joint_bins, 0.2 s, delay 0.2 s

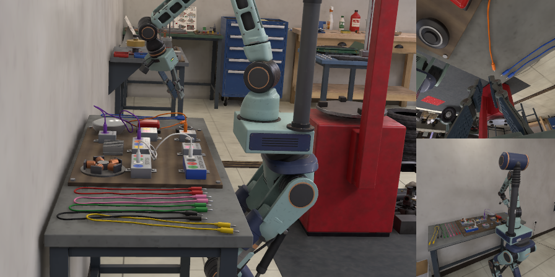R joints 24 15 7 118 -30 69 -53, 299 -219 130, -41 -33 -85, 76 -64 -12, 18. Torso joints 306. Base. Camera 440 2002 548, -12 -96 -25, -99 11 5

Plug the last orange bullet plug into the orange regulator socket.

118 146 124 132 109 123 158 33 128 128 128 128
